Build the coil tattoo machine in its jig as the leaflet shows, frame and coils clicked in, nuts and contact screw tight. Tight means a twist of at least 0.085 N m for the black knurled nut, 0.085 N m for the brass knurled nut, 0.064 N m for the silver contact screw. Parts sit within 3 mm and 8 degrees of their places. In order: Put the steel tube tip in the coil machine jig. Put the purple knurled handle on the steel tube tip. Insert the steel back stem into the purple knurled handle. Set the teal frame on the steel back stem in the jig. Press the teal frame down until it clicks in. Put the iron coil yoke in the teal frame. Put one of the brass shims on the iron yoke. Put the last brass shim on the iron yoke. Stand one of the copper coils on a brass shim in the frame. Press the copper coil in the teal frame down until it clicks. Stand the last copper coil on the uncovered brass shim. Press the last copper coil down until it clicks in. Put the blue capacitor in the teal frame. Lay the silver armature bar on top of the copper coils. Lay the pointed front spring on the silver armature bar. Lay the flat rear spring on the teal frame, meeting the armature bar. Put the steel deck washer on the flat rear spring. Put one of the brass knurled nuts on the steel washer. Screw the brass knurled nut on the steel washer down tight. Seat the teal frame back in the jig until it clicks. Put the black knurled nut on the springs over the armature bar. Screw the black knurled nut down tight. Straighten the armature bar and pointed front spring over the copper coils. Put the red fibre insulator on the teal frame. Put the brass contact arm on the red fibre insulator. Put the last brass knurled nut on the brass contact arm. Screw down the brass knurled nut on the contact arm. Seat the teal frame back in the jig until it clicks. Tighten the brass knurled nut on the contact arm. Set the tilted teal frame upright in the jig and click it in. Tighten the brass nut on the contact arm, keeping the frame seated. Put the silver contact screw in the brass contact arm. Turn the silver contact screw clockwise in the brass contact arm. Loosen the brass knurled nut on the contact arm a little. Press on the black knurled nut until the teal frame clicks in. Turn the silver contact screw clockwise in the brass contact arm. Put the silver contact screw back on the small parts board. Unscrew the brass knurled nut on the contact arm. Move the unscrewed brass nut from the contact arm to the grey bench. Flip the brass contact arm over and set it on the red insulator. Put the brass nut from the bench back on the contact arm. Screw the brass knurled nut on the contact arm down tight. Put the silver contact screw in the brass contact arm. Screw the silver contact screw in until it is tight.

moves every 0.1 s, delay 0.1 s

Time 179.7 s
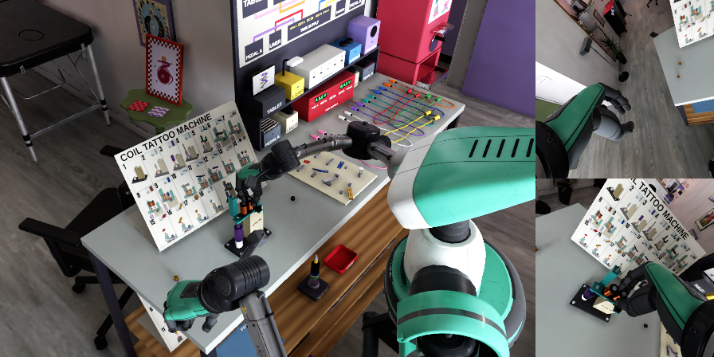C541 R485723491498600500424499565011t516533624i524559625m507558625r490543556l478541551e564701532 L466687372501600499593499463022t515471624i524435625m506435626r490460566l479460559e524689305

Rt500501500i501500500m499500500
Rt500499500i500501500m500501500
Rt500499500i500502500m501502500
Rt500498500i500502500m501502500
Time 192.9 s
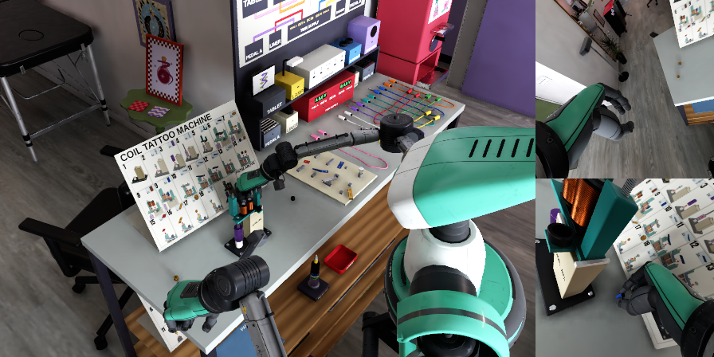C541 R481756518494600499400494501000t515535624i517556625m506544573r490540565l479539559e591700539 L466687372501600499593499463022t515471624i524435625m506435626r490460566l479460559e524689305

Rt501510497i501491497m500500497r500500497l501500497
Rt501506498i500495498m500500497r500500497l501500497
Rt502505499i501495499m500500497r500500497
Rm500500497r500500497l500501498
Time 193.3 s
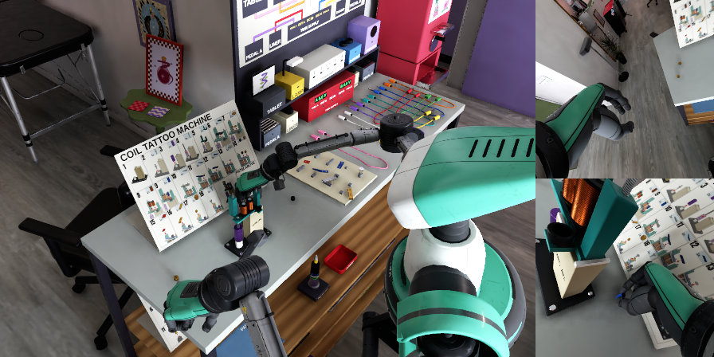C541 R481756518494600499400494501000t515536624i516556625m506544570r490540562l479539556e591700539 L466687372501600499593499463022t515471624i524435625m506435626r490460566l479460559e524689305

Rt501505499m500500497r500501498
R500496500
R500490500
R500484500
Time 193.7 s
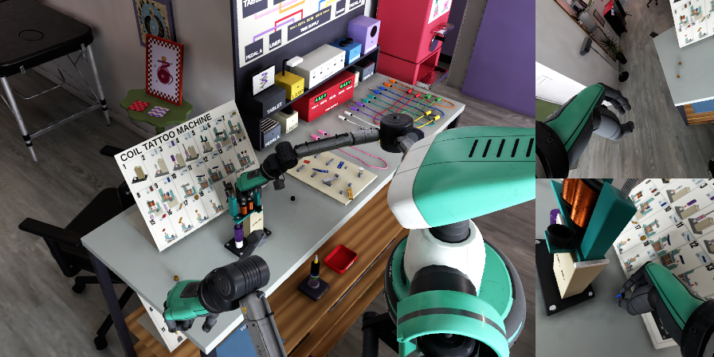C541 R481755518494600499400494501000t515535625i516556626m506544567r491541560l479540554e591700539 L466687372501600499593499463022t515471624i524435625m506435626r490460566l479460559e524689305

R500480500
R500483500
R500491500
hold
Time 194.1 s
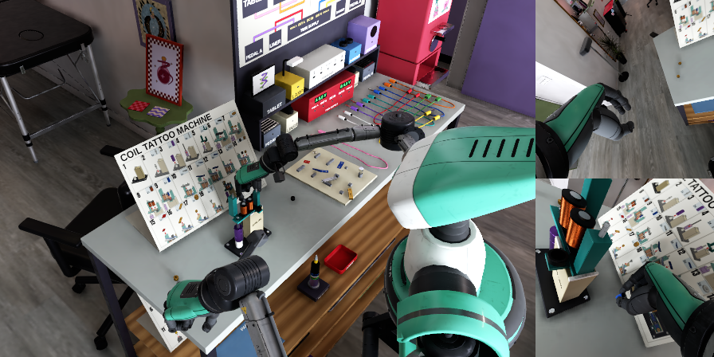C541 R481748518494600499400494501000t515535625i516556626m506544566r491541560l479540554e591698540 L466687372501600499593499463022t515471624i524435625m506435626r490460566l479460559e524689305

hold
hold
R501488498500498500500
R502475496500496500500
R503461494500494500500t501506498r499501500
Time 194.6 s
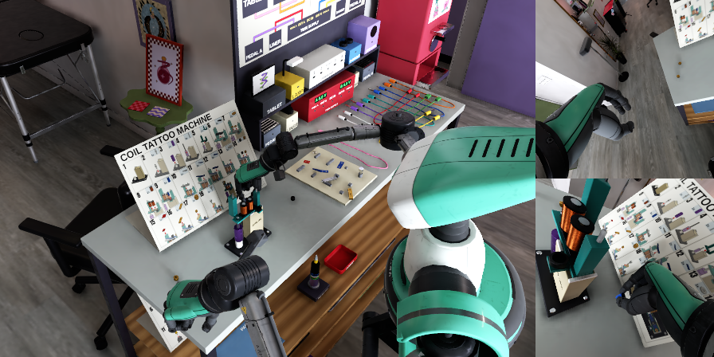C541 R481746518494600499400494500000t515535625i516556626m506544566r491541560l479540554e591698540 L466687372501600499593499463022t515471624i524435625m506435626r490460566l479460559e524689305

R504455492500493500500
R504449492500492500500
R504447492500491500500t501505499e493491500
R505446491500491499500e491491500
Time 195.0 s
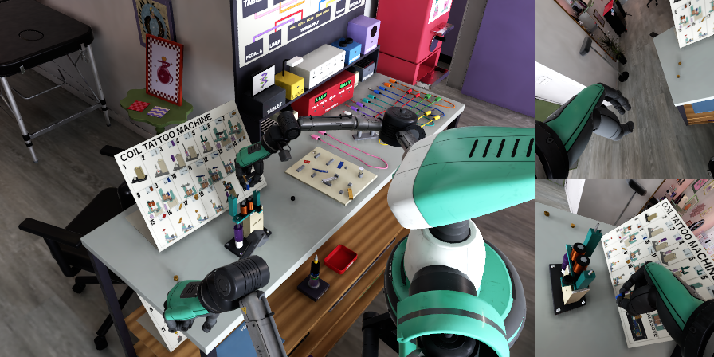C541 R483725515493600499401493488000t515535624i516556626m506544566r490541560l479540554e590694540 L466687372501600499593499463022t515471624i524435625m506435626r490460566l479460559e524689305

R505447490500490500500
R505457487500487500500t501506498l500501500
R506467485500484500500t502507498i501493498r500501499l500501499
R507479482500482499500t502508497i501492497m500501499r500501498
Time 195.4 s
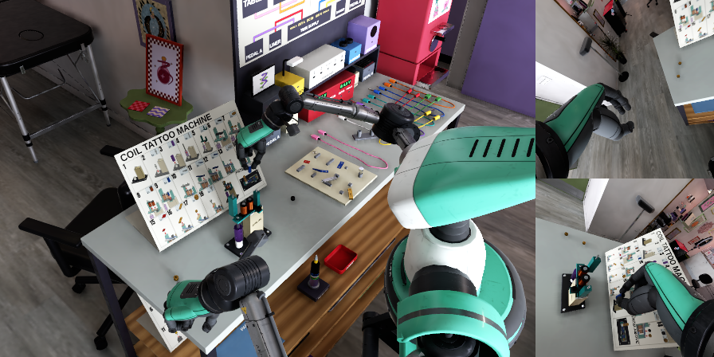C541 R485707510494600498404493471000t516536624i516556626m506544566r490542559l479541554e586692540 L466687372501600499593499463022t515471624i524435625m506435626r490460566l479460559e524689305

R508487480500481499500t501505499i500495498
R508494478500481500500r500500499
R507498478500481500500t501506498i501495498m500499501r500500501
R507500479499481500500t501506498
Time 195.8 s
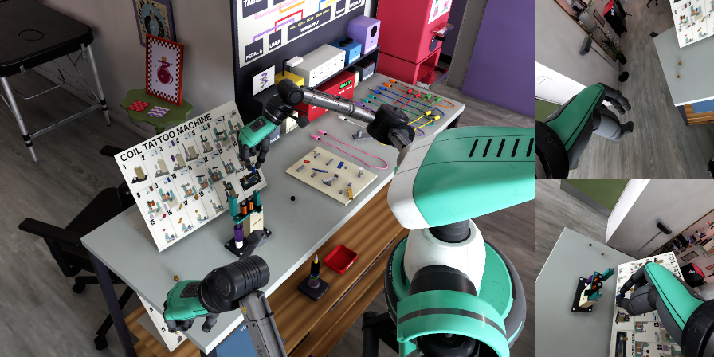C541 R487703502494600497413494450000t516535625i516556626m507545566r490542558l478541553e583692539 L466687372501600499593499463022t515471624i524435625m506435626r490460566l479460559e524689305

R506502481499481499500l500500501
R506506483500482499500t500505499
R505513484500483499500
R504527488500489500500
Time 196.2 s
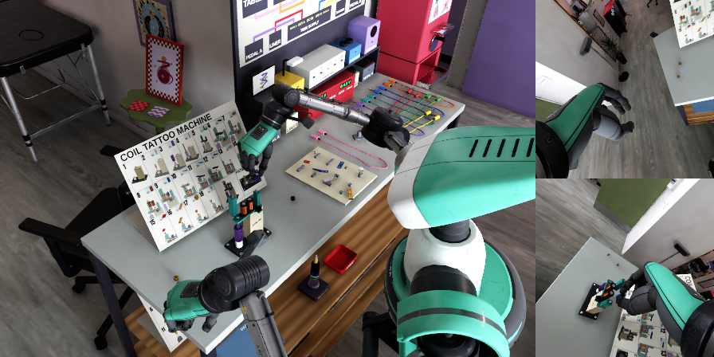C541 R490705495496600496429494430000t516535624i516556625m507544567r490542559l478541554e579694538 L466687372501600499593499463022t515471624i524435625m506435626r490460566l479460559e524689305

R503539492
R502540496
R501532499e511502502
R500518500
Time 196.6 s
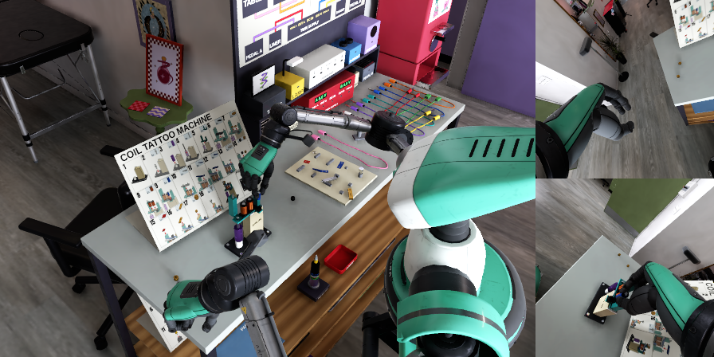C541 R491720492497600495434494425000t516535625i516556625m507544567r490542559l478541554e583697539 L466687372501600499593499463022t515471624i524435625m506435626r490460566l479460559e524689305

R500507500
hold
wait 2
R499500499
R499502497
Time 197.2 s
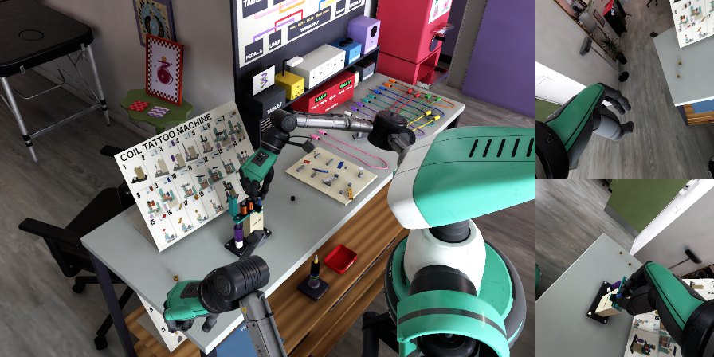C541 R491722492496600495434494425000t516535625i516556625m507544567r490542559l478541554e583697539 L466687372501600499593499463022t515471624i524435625m506435626r490460566l479460559e524689305

R499503497501500499500
R500503499
hold
hold
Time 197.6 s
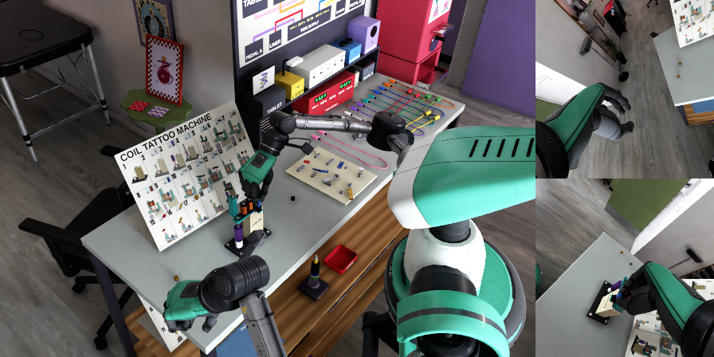C541 R491723491497600496434495425000t516535625i516556625m507544567r490542559l478541554e582698538 L466687372501600499593499463022t515471624i524435625m506435626r490460566l479460559e524689305

hold
R500500500
R500502500500499500500
R501503500
R501503500
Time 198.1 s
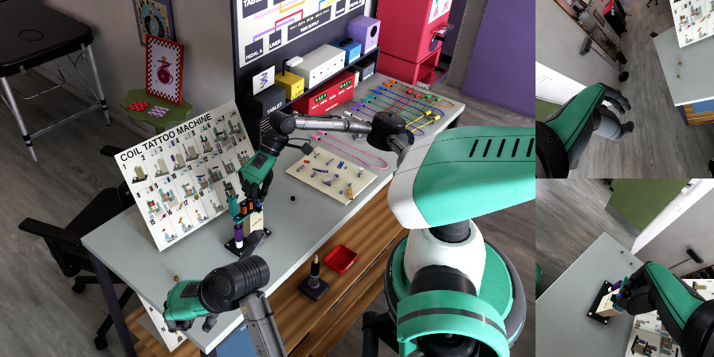C541 R491724491497600496434495425000t516535625i516556625m507544567r490542559l478541554e583698538 L466687372501600499593499463022t515471624i524435625m506435626r490460566l479460559e524689305

R500503500
R500503500
R500504500
R500500500t501506498
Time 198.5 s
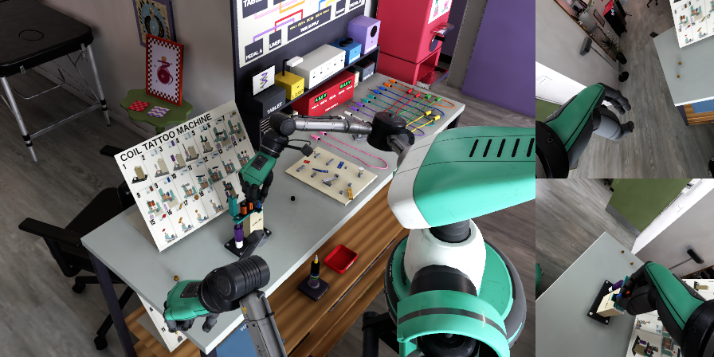C541 R491725491497600496434495425000t516535625i516556625m507544567r490542559l478541554e583698538 L466687372501600499593499463022t515471624i524435625m506435626r490460566l479460559e524689305

Rt501508497m500500499l501500499
Ri501494498r500500499
Rt501507498
Rm500501499r500500499
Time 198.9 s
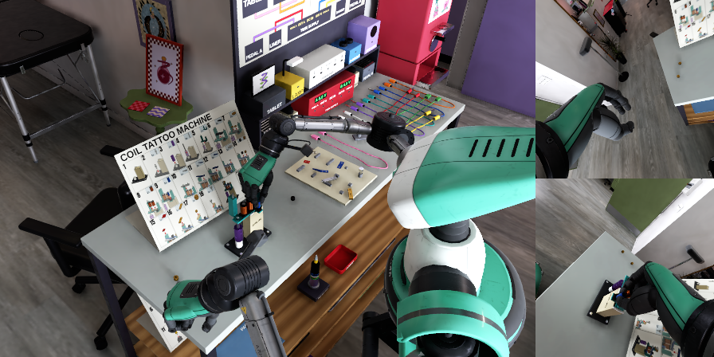C541 R491725491497600496434495425000t516536624i516556625m507544566r490542559l479541553e583698538 L466688372501600499593499463022t515471624i524435625m506435626r490460566l479460559e524689305

hold
Rt501506498i501495498r500500499
R500498500t501505499i500496499
R501497500m500499501r500500501
R501497500l500500501
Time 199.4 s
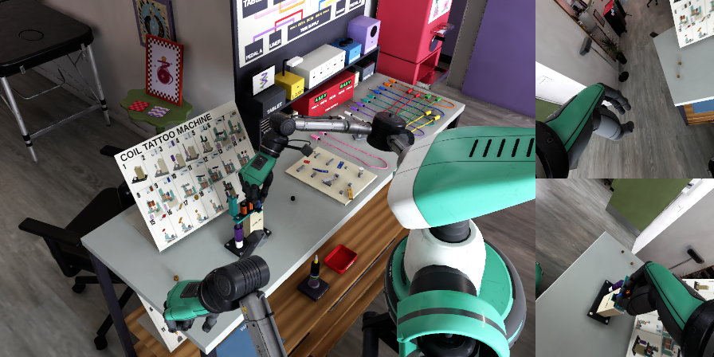C541 R491725491497600496434495425000t516536624i516557625m507545565r490542558l479541553e583698538 L466687372501600499593499463022t515471624i524435625m506435626r490460566l479460559e524689305

Ri501495498
R500499500
hold
hold
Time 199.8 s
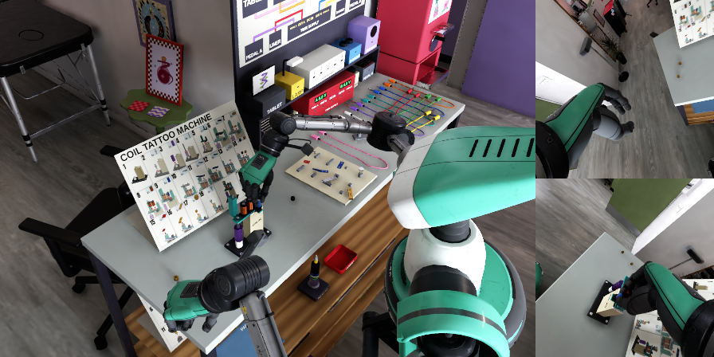C541 R491724491497600496434495425000t516536624i516557625m507544566r490542559l478541554e583698538 L466687372501600499593499463022t515471624i524435625m506435626r490460566l479460559e524689305

hold
hold
R500500499501500500500
hold
hold
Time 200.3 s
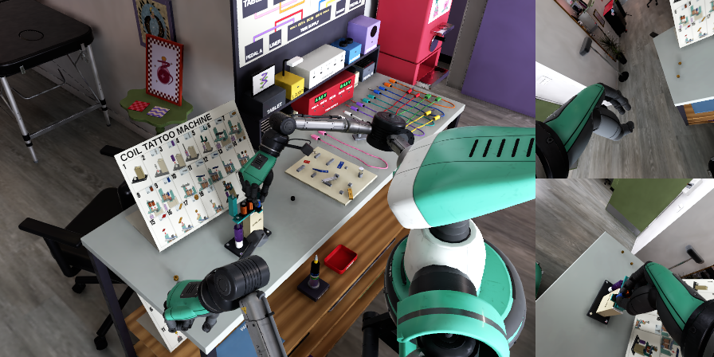C541 R491724491497600497434496425000t516536624i516557625m507544566r490542559l478541554e582698538 L466687372501600499593499463022t515471624i524435625m506435626r490460566l479460559e524689305

hold
R500500500500500499500
hold
hold
R500500500501500500500
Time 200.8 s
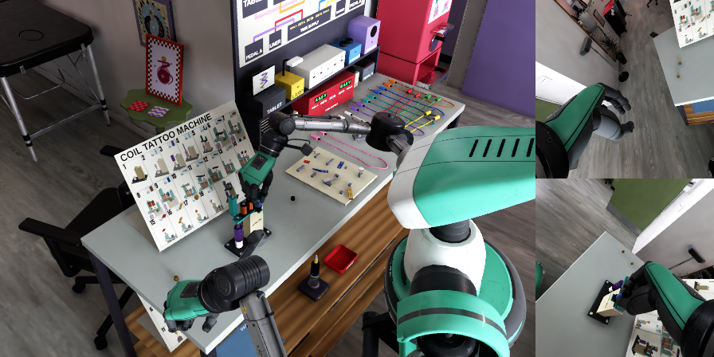C541 R491724491498600497434497425000t516536624i516557625m507544566r490542559l478541554e582698538 L466687372501600499593499463022t515471624i524435625m506435626r490460566l479460559e524689305

hold
hold
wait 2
R500500500501500499500
hold
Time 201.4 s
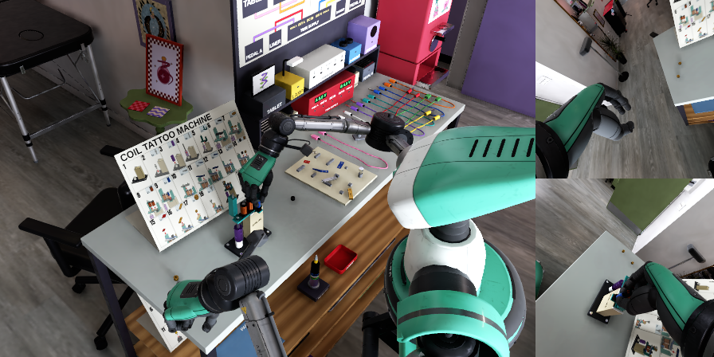C541 R491725491498600498434497425000t516536624i516557625m507544566r490542559l478541554e581698538 L466687372501600499593499463022t515471624i524435625m506435626r490460566l479460559e524689305

hold
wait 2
R500500499
hold
R500500499501500500500
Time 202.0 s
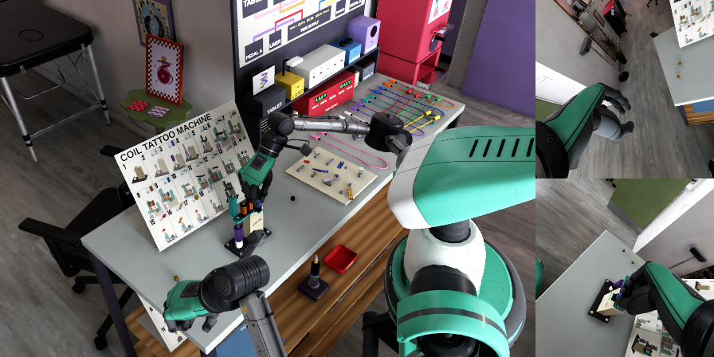C541 R491725491499600499434498425000t516536624i516557625m507544566r490542559l478541554e581698538 L466687372501600499593499463022t515471624i524435625m506435626r490460566l479460559e524689305

hold
hold
R500500500500500499500
hold
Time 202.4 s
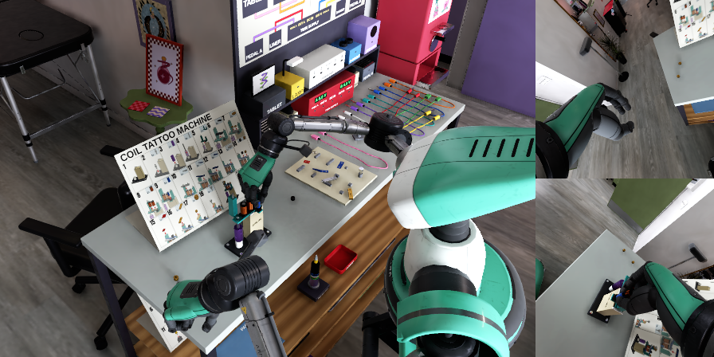C541 R491725491499600500434499425000t516536624i516557625m507544566r490542559l478541554e581698538 L466687372501600499593499463022t515471624i524435625m506435626r490460566l479460559e524689305

hold
hold
R500501500501500500500
Rt500506498m500500501
R500501500
